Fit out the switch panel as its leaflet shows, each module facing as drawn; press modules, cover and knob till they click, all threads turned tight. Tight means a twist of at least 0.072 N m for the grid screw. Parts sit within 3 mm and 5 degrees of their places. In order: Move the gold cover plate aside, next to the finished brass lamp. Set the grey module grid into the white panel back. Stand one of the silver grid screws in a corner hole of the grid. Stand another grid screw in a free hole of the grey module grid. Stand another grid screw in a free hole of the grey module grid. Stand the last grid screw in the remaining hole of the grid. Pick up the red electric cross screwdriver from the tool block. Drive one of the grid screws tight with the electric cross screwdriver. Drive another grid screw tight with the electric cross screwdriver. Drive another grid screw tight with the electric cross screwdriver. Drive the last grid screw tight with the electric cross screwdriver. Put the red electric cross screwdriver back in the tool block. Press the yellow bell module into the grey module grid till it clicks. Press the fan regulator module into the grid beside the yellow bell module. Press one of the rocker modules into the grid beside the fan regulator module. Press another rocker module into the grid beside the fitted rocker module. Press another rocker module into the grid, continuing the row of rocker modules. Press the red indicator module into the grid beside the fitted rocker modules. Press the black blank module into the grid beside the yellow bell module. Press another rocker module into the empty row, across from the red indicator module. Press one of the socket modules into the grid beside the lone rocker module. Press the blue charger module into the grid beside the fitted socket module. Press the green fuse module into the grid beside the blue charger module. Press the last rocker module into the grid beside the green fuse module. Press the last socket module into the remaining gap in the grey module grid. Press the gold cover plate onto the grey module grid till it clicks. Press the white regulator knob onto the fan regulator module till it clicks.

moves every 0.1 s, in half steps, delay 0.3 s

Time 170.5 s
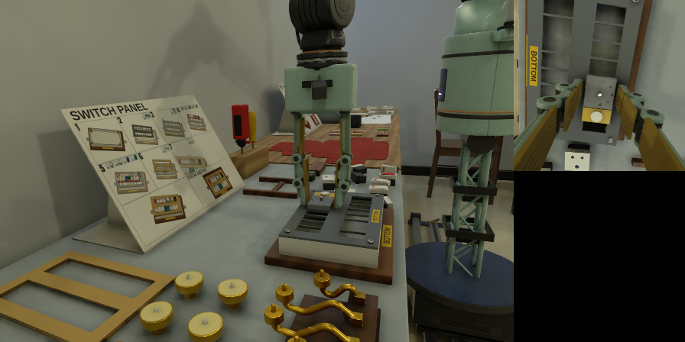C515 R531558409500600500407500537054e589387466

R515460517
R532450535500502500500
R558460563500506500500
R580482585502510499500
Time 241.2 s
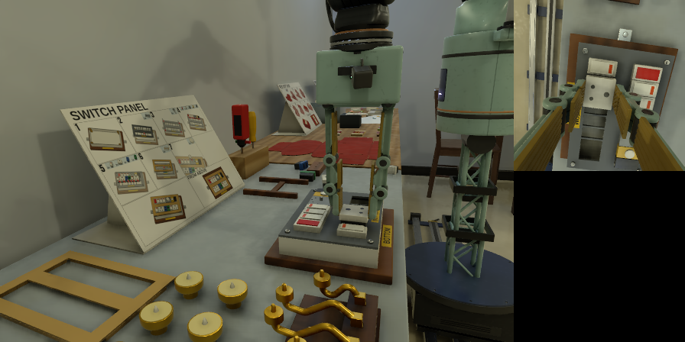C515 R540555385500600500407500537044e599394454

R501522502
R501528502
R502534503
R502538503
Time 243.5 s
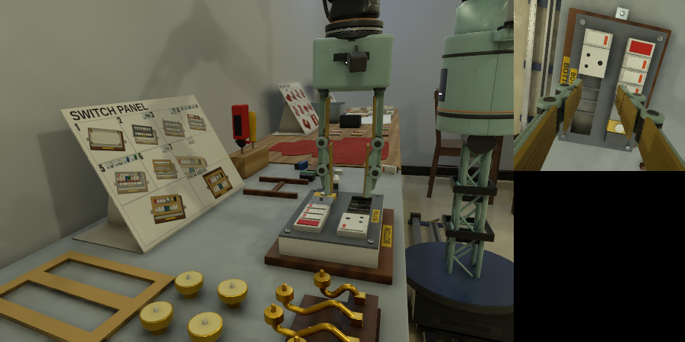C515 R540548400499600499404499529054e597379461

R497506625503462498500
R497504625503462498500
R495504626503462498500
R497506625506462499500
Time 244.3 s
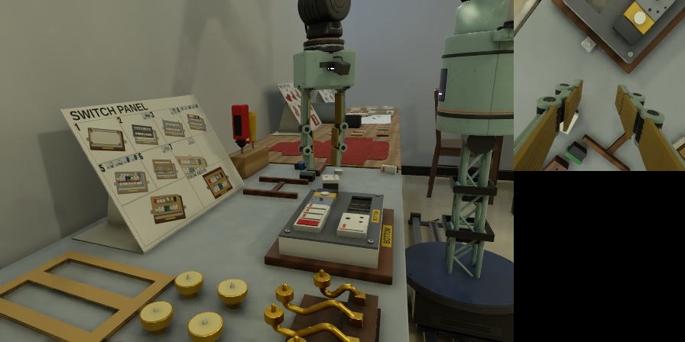C515 R539549453499600498403499474054e584360487

R498506622504462500500
R496504623504462500500
R497504625503462501500
R496508623502464499500
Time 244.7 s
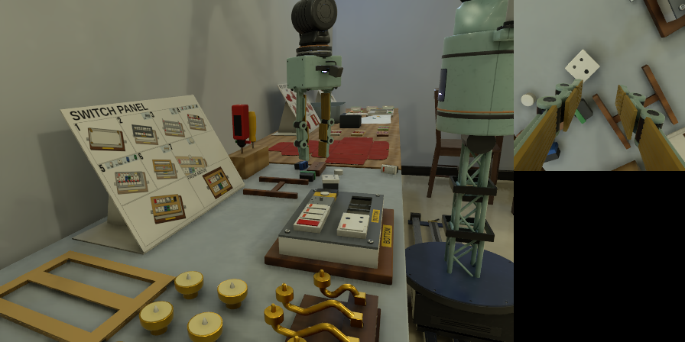C515 R538551483500600499416499445054e574355507

R496512623503468498500
R496518616503474498500
R498532592504484500500
R500544563504492500500
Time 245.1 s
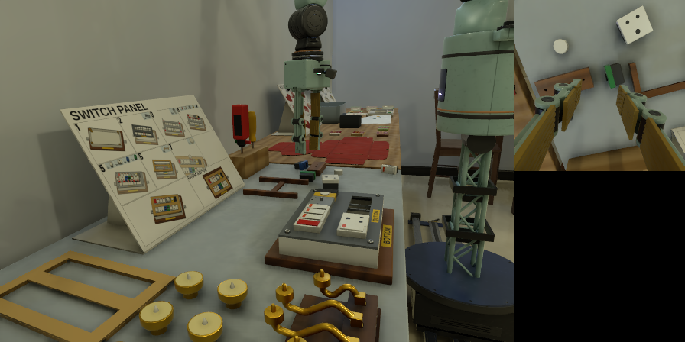C515 R537552509500600498435498424057e567354525

R498540529
R497528511
R500516500
R499512498
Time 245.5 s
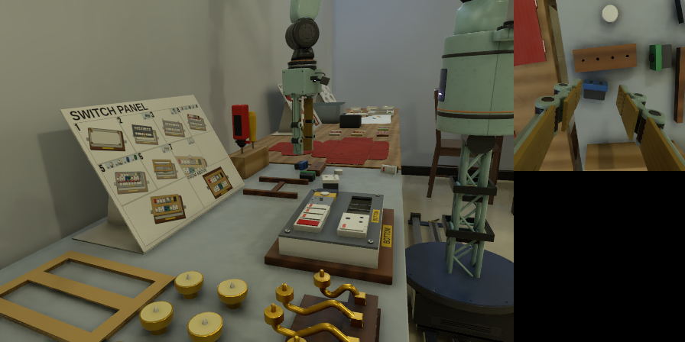C515 R537558526500600499443499418057e562358534

hold
hold
hold
R500508500
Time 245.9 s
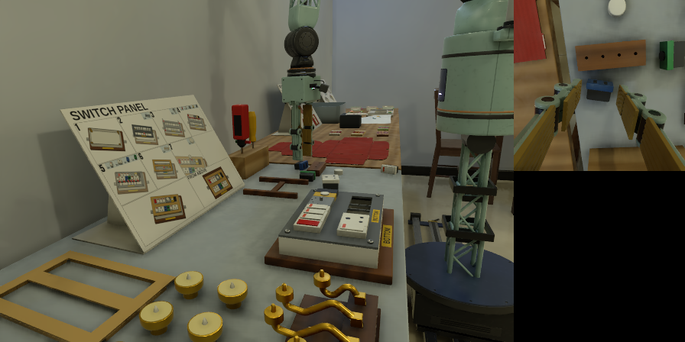C515 R536562527500600500443500418057e560362534

R500518500
R500530500
R500532500
R500526500
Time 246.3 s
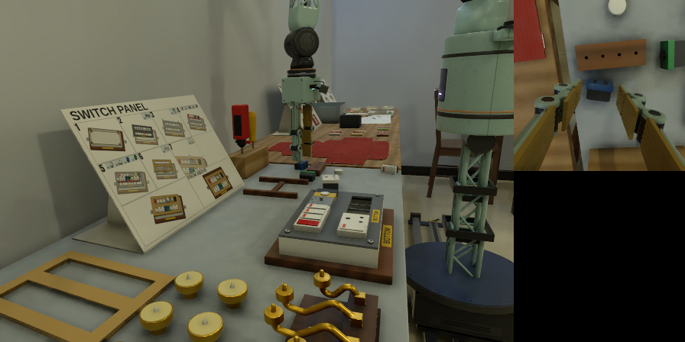C515 R536563527500600500443500418057e560363534

R500516500498500501484
R500508500
hold
hold
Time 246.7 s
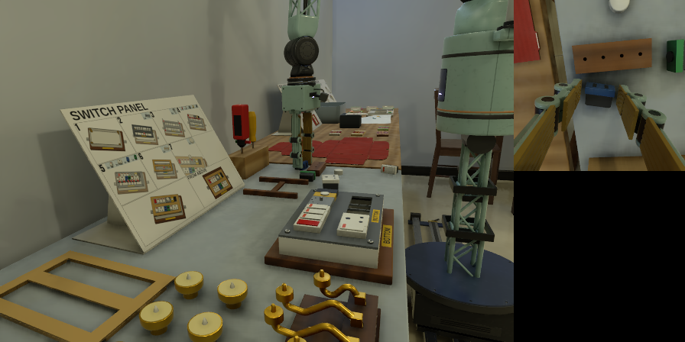C515 R536569527500600500443501418057e557368533

hold
hold
R500498500500500500495
R500488500
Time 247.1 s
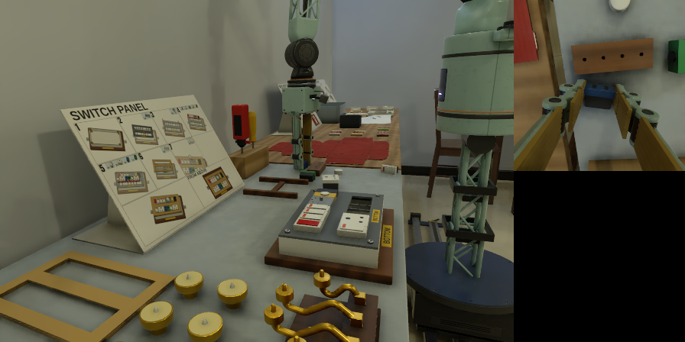C515 R536570527500600500443500418044e557369533

R497476499500504500500
R487472494500522500500
R475476489502542499500
R466482485501558497500
R463486485500566500500
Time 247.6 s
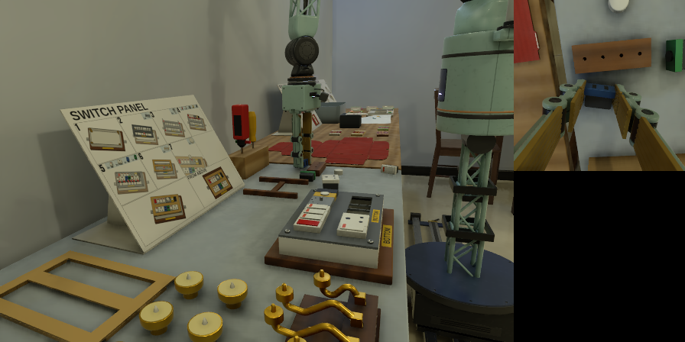C515 R536567527500600500442499418044e558367534

R463490485499568503500
R466492485499564503500
R470496488500552500500
R475504489500536500500
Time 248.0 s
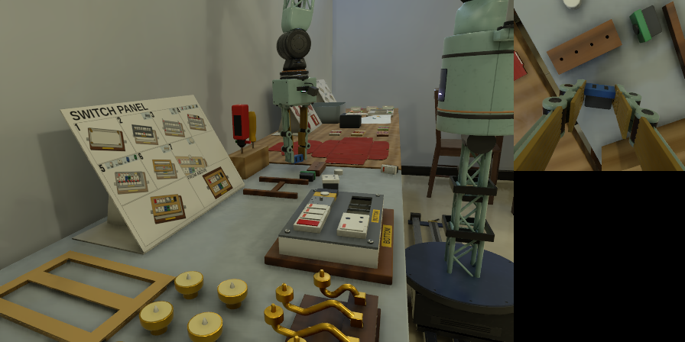C515 R529563524501600500412501453044e559365533

R484510493498518501500
R494512497499506503500
hold
hold
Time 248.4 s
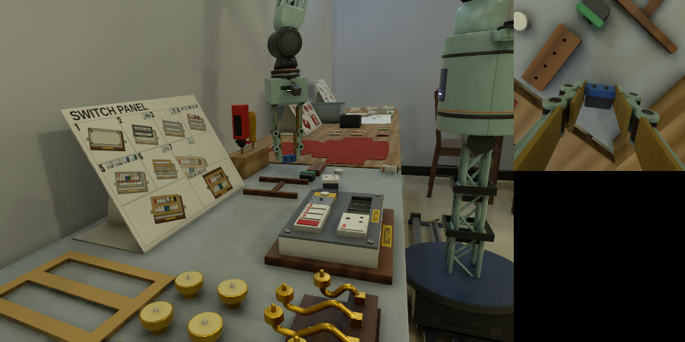C515 R523562522501600500401501483044e559366532

R500500500
hold
R500502500
R500514500
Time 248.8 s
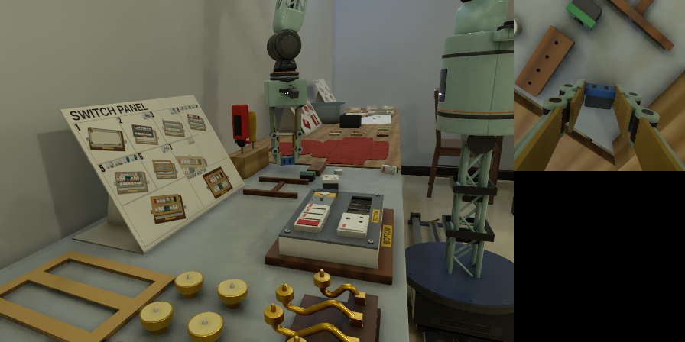C515 R522564521500600500401500486044e558367532

R500526500
R500530500
R500522500500502500512
R500510500
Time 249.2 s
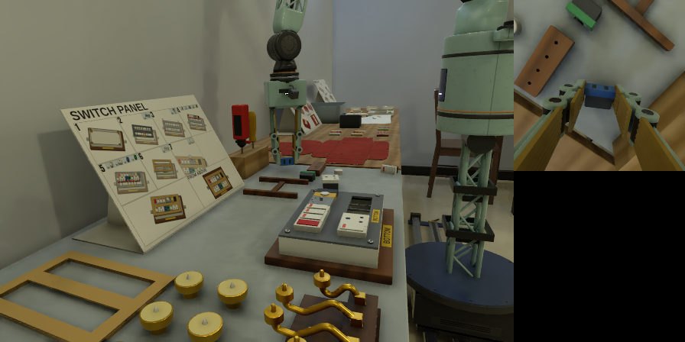C515 R522565521500600500401500486044e558368532

hold
hold
R500500500
hold
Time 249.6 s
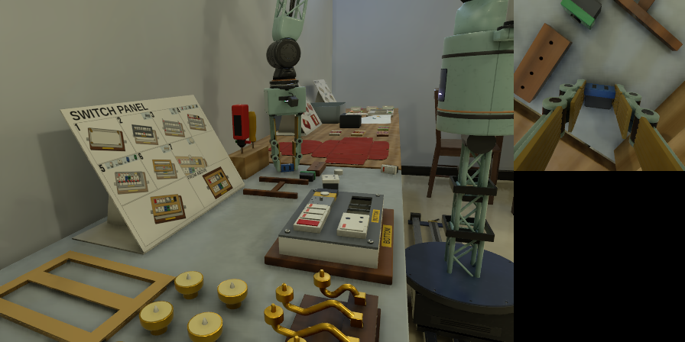C515 R522570521501600500401501487045e556373531

R500498500
R500486500
R499474498
R500464496509500495500
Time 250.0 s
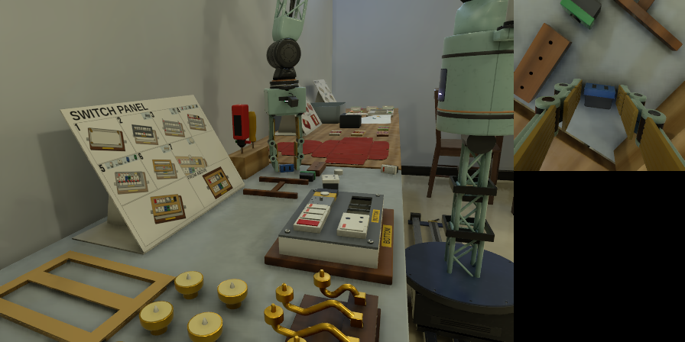C515 R522570521500600500401500487056e556373531

R499464494517502490500
R499476491529502490500
R499488491535502493500
R499494487542500496500
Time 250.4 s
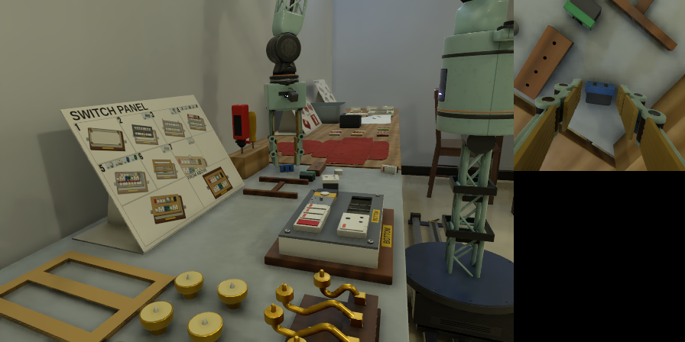C515 R522564521502600504401503487056e559368529

R501492486549498504500
R502494483555496511500
R502494480557492518500
R502496480552490521500
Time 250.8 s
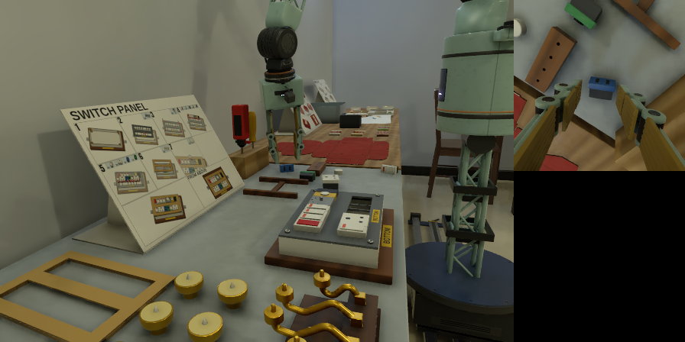C515 R522561519508597523401510490056e561372518

R504498484540490521500
R503508489523494515500
R500514496
hold
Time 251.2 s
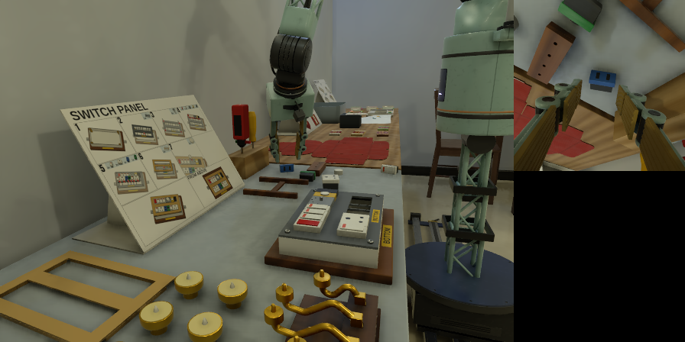C515 R523560516498583556401505489056e568383495

hold
hold
hold
R500510500
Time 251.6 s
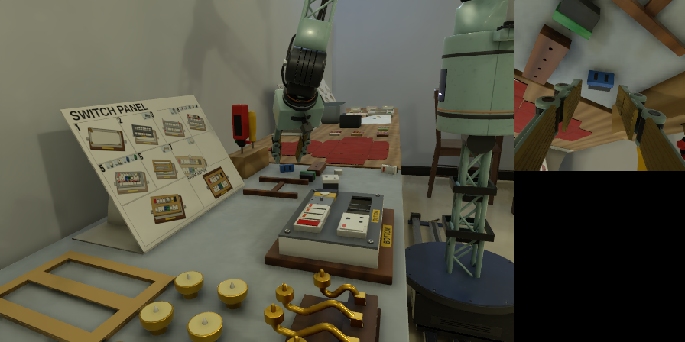C515 R523562514491577564401500487056e571389488

R500520500
R500532500
R500536500
R503530501
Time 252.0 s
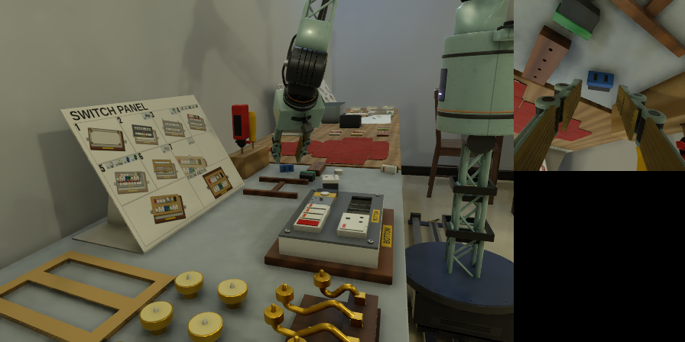C515 R523562514491577563401500486056e571389487

R500518500500500500479
hold
hold
hold
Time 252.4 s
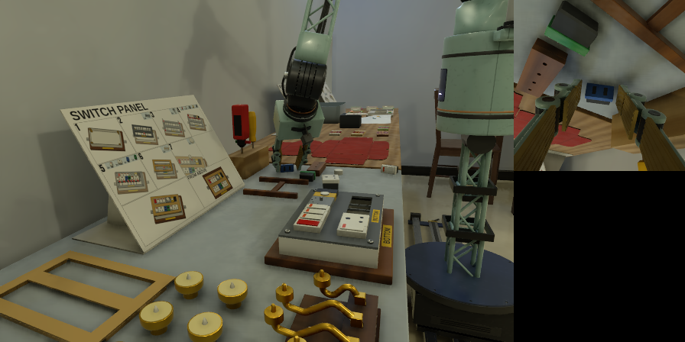C515 R523569514492576564401500487056e570396486

hold
R500502500
R500500500
R500492500
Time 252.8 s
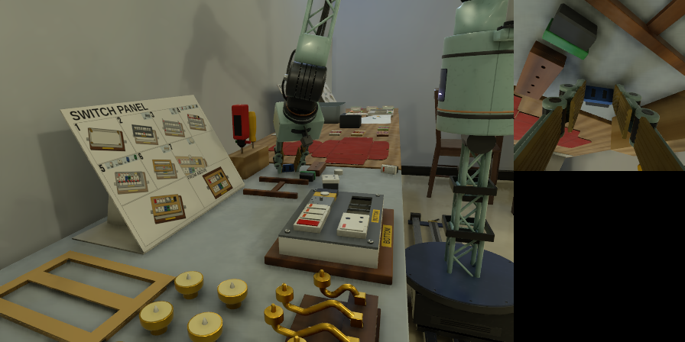C515 R523570514492577564401500487044e570397486

R501480497
R503462485498500501500
R506446466494500501500
R513444435486504504500
R517454407474508506500
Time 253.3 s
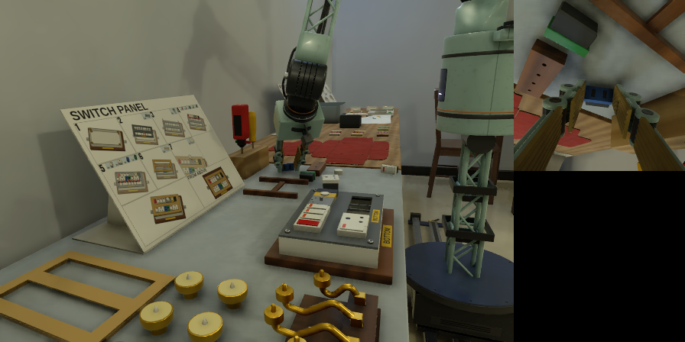C515 R523568514491577564401500486044e570395486

R520466388463510508500
R522472383453510511500
R522474380446512511500
R524476379445512509500
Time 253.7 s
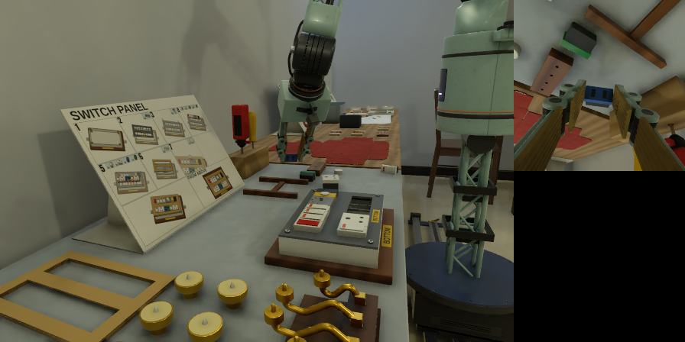C515 R526556498489584553401493489044e578377483

R524476379444512507500
R522478383445512505500
R518482401453510502500
R513488420461508500500
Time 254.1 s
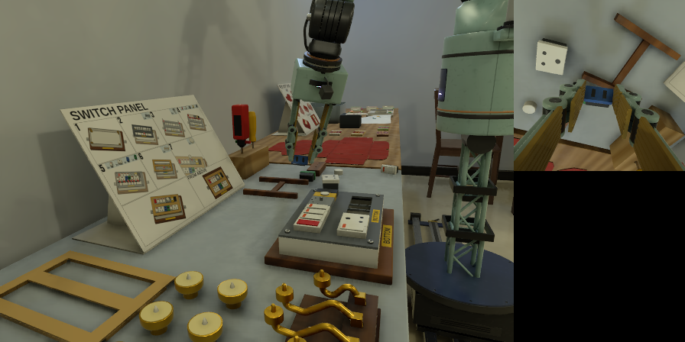C515 R531552476483595527401483500044e584364484

R515492431463506501500
R511492447472504503500
R506496471483502503500
R505502488489502502500
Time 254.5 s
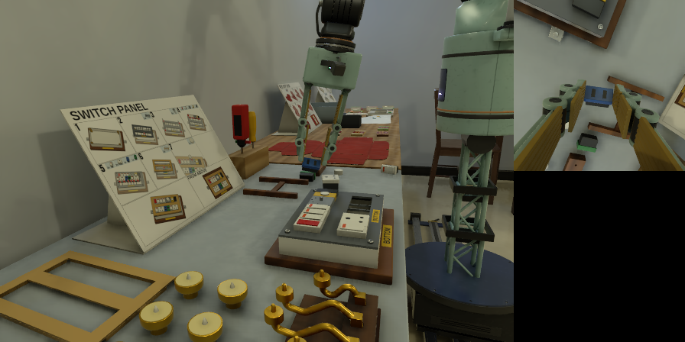C515 R535547453480598495403481514044e588355485

R505502492493502500500
R508500490495502499500
R506500487495500499500
R505500488495500499500
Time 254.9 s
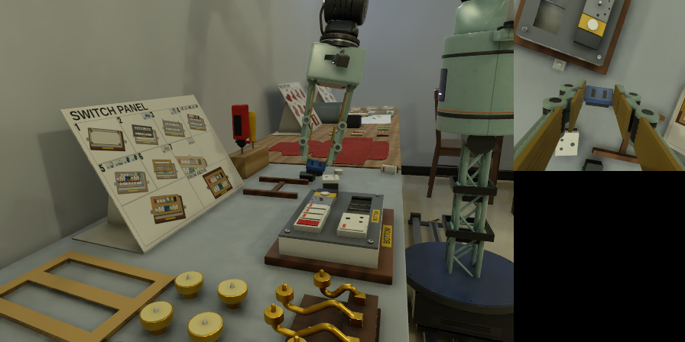C515 R536546446479597485403482518044e588355486

R504500491495500499500
R503498489495500499500
R503500489495500499500
R503498489495500499500
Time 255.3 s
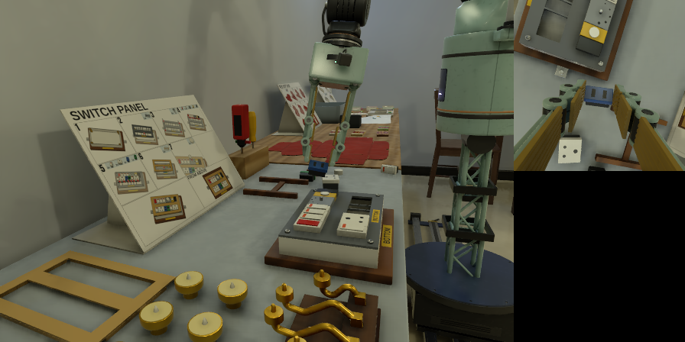C515 R537546444478596481404482520044e588355486

R503500489495500499500
R501498490495502499500
R506496466486504499500
R515488426469508502500
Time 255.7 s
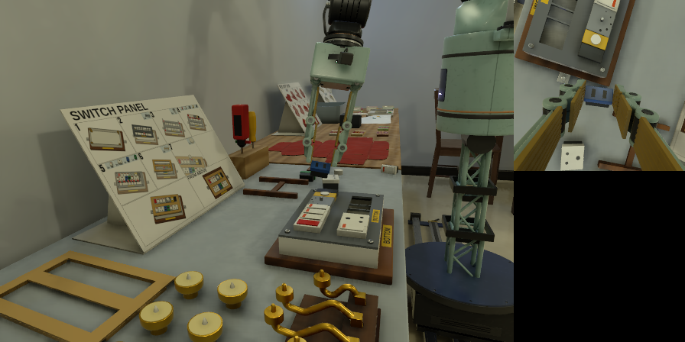C515 R537546442479595478404483521044e588355486

R519484394455510503500
R521482381447510501500
R521486378448506498500
R522492380452504498500
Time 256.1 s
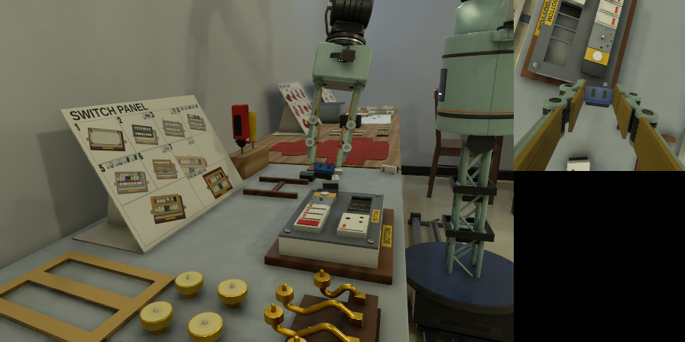C515 R539545434478592468404486526044e589355485

R519510398464504498500
R512530426477502500500
R507538456
R502532483
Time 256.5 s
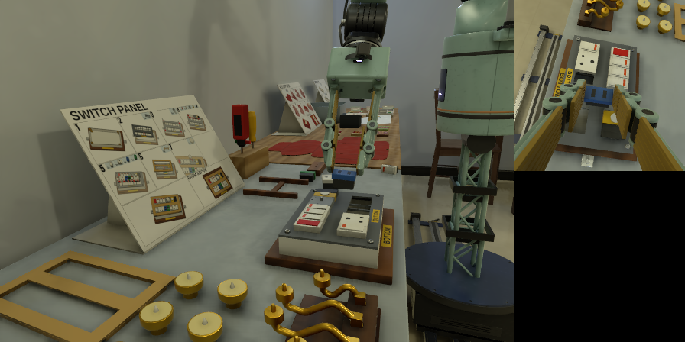C515 R544542408475578442407496536044e589363478

R501520497
R501514502
R500510500
hold
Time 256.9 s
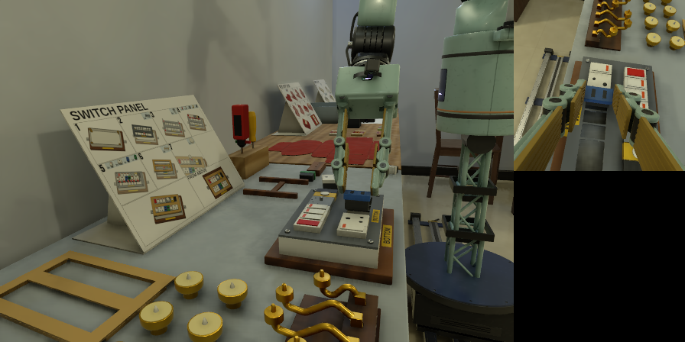C515 R545549398475572435407500537044e588374472

hold
hold
hold
R500510500498500501500
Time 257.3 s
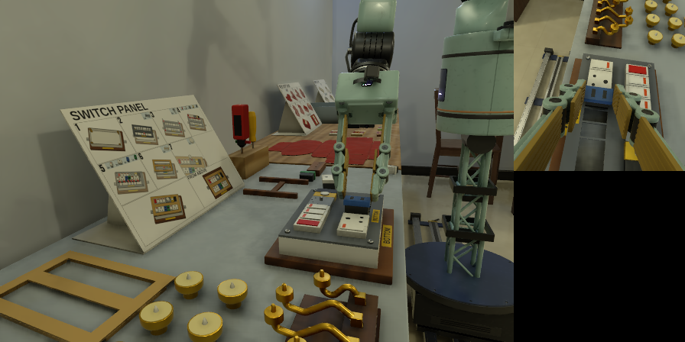C515 R545550398475571435407500537044e588375472

R501522502
R500528500497500502500
R500526500
R500524500
R500520500
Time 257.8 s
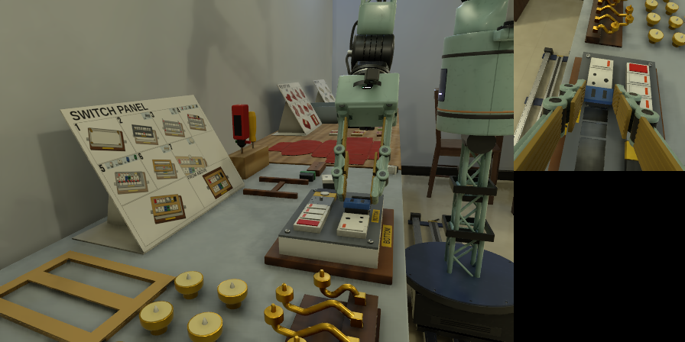C515 R545552398475571435407500536044e588377472

R501522502
R501528502
R501534502
R503536501
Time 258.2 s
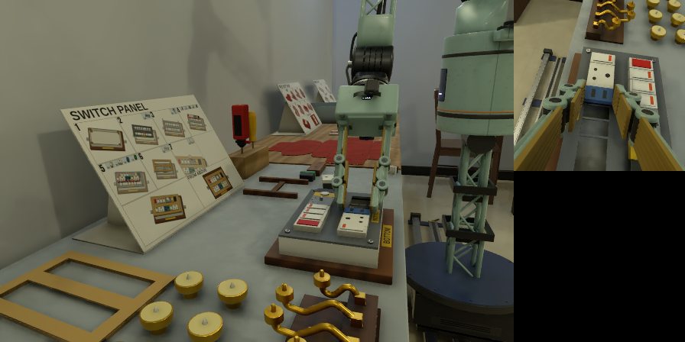C515 R545556398474570433407500536044e586382471

hold
hold
hold
R501516502507500496508
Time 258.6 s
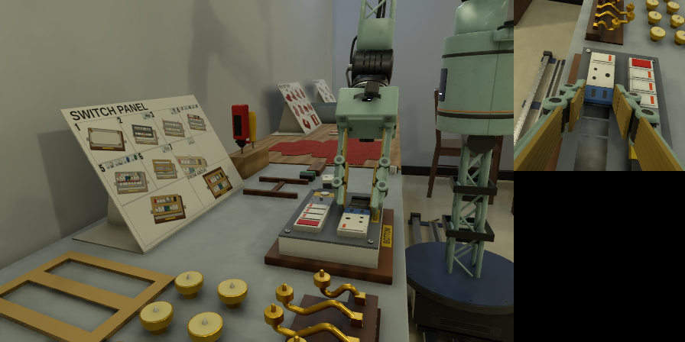C515 R545557398473568432407500536044e586384471

R500502500505500497510
R500498500
hold
hold
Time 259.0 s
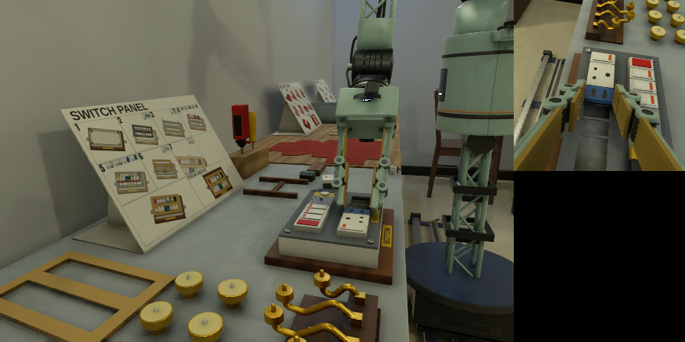C515 R545557398474570433407500536045e586383471

R500498500
R500490500
R500480504
R499462519502500499500
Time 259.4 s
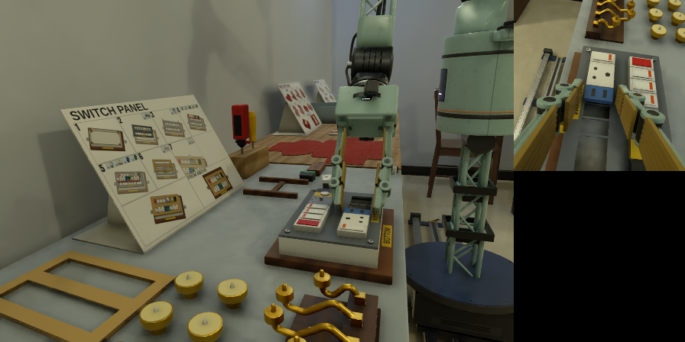C515 R545557398474570434407500536054e586382471

R498450540
R495460577503500498500
R491482607505498497500
R491498623507498496500
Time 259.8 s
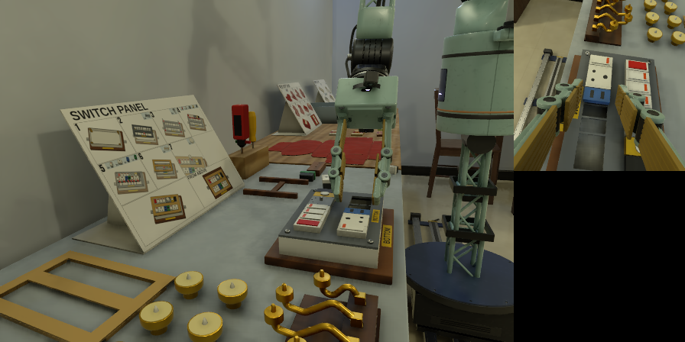C515 R545551400474570434407500537054e587378472

R492504625507498496500
R493508627509498495500
R492510628510498497500
R492510628510498497500
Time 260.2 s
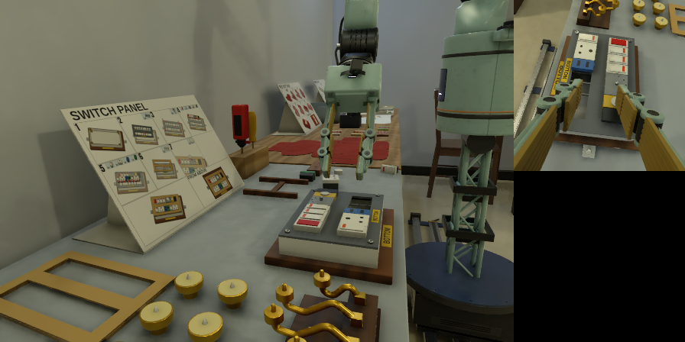C515 R544547423475573437407500537054e581369485

R492510628509500495500
R492510628509500495500
R492508628510498497503
R492508628511498496500
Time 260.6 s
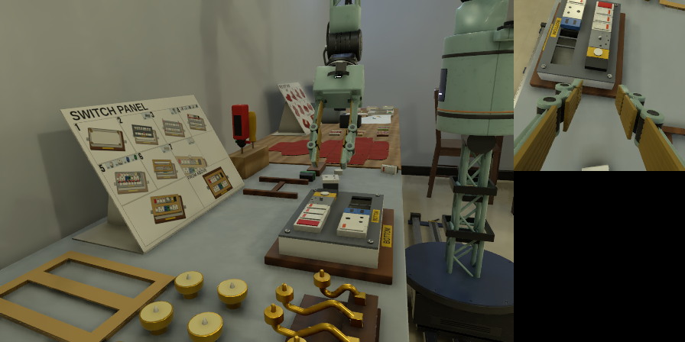C515 R542549450477577440407499536054e571366502

R492508628510500494500
R492512628509500495500
R493520622510498497500
R494536596
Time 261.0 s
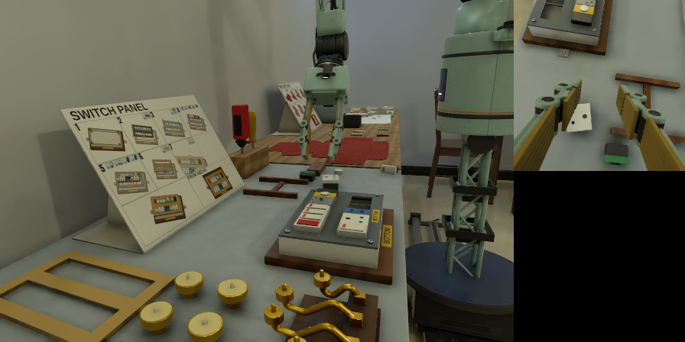C515 R540550480479581445407500536057e561364527

R496546565505500497500
R497542534
R498530513
R499518503
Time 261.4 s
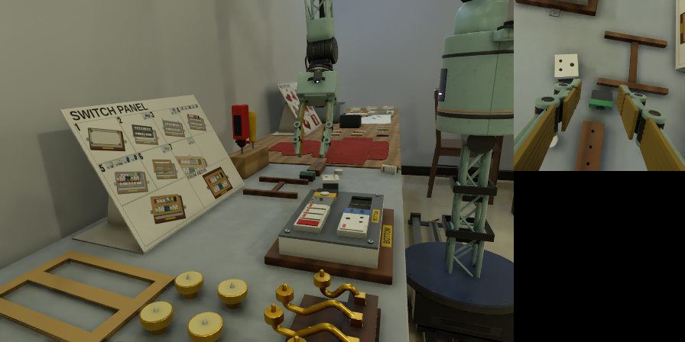C515 R539555499481583448406500535057e556366542

R500512500
hold
hold
hold
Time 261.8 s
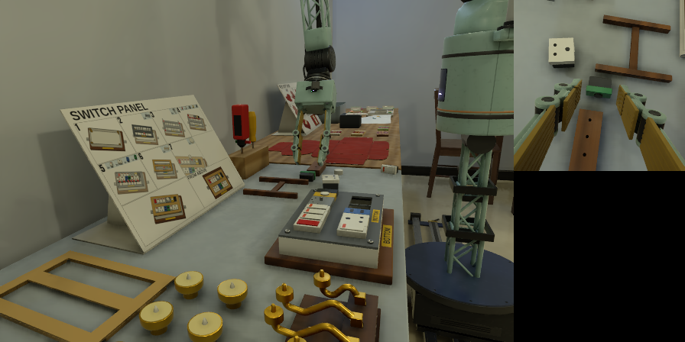C515 R538561502481584448406500535057e553372545

R500510500
R500522500
R500532500
R500534500
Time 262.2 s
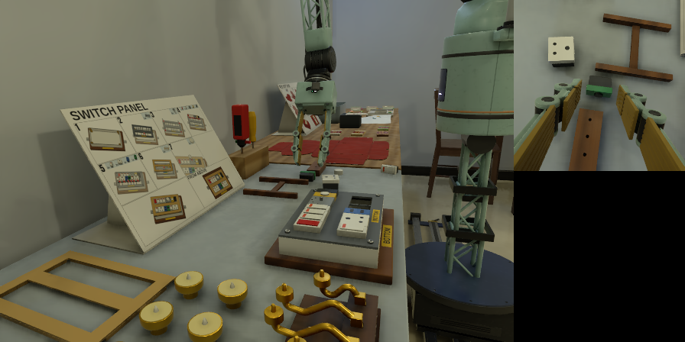C515 R538562502481584449406500535057e553372545

R500528500
R500518500500500500478
R500506500
hold
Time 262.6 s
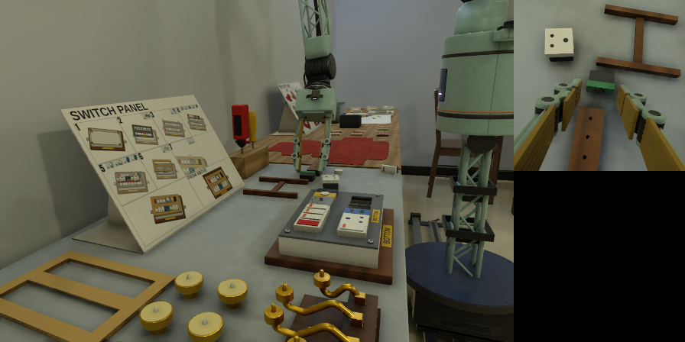C515 R539568502481584449406500535057e551378544

hold
hold
hold
hold
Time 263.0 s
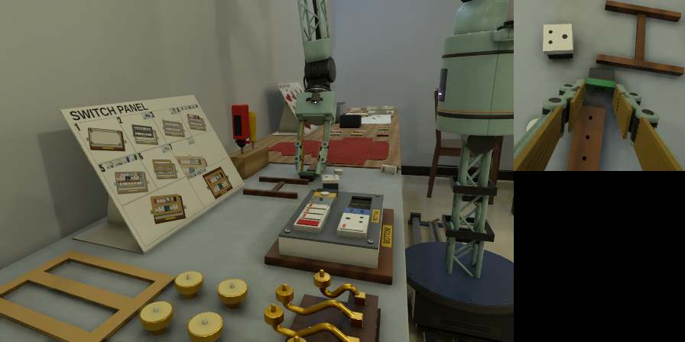C515 R538570502481584449406500535044e550381544

R500490500
R501478497501500502500
R502456480506504503500
R504444460512508505500
R505450446520514502500
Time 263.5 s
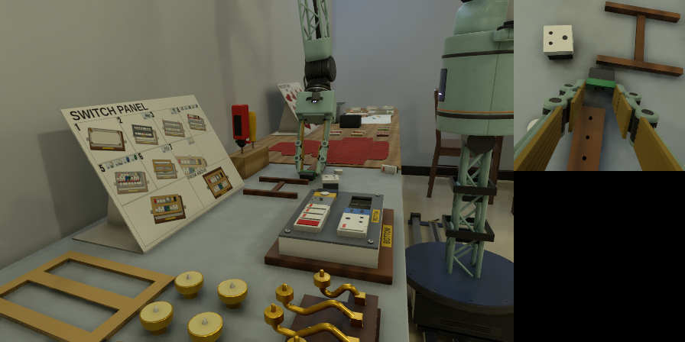C515 R538568502481584449406500535043e550380544

R505466441524522502500
R505478441526526501500
R508484447524528502500
R508488451522528501500
